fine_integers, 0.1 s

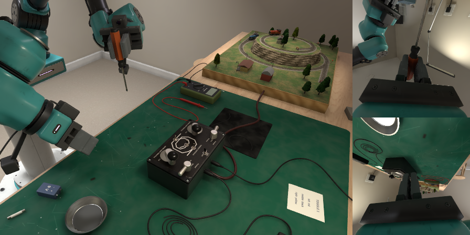R 866 -256 117, 43 47 -77, -90 30 -32, 4. L 831 -94 266, 53 -85 -4, 85 52 10, 17. Camera 1196 -489 465, -37 71 -60, 87 49 4
86623,-25575,11716,-15406,19078,1335,407,83112,-9385,26585,8730,14100,-7045,1685

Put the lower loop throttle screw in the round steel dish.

88984,-30847,10241,-16877,20398,-1998,0,83112,-9391,23985,8729,14093,-7041,0
